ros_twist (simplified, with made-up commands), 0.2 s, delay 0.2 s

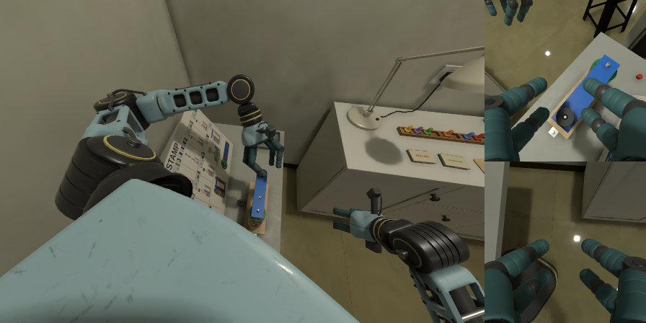R 394 -123 147, 35 25 -91, 57 -82 0, 32, tips 19 -24 131, 19 24 131, -19 24 131, -19 -24 131. L 338 140 236, -23 -63 -74, -94 34 0, 36, tips 19 26 131, 19 -26 131, -19 -26 131, -19 26 131. Base. Head 39 58. Camera 106 44 651, 41 34 -85, 63 -77 0

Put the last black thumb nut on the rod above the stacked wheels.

right_twist: {linear: {x: 0.000, y: 0.000, z: 0.000}, angular: {x: 0.00, y: 0.00, z: 0.00}}
right_gripper: {position: 0.033}
right_thumb: {thumb_x: 0.000, thumb_y: 0.000, thumb_z: 0.000}
right_index: {index_x: 0.000, index_y: 0.000, index_z: 0.000}
right_middle: {middle_x: 0.000, middle_y: 0.000, middle_z: 0.000}
right_ring: {ring_x: 0.000, ring_y: 0.000, ring_z: 0.000}
left_twist: {linear: {x: 0.002, y: 0.000, z: 0.001}, angular: {x: 0.00, y: 0.00, z: 0.00}}
left_gripper: {position: 0.036}
left_thumb: {thumb_x: 0.000, thumb_y: 0.000, thumb_z: 0.000}
left_index: {index_x: 0.000, index_y: 0.000, index_z: 0.000}
left_middle: {middle_x: 0.000, middle_y: 0.000, middle_z: 0.000}
left_ring: {ring_x: 0.000, ring_y: 0.000, ring_z: 0.000}
cmd_vel: {linear: {x: 0.000, y: 0.000}, angular: {z: 0.00}}
head: {pan: 0.00, tilt: 0.00}
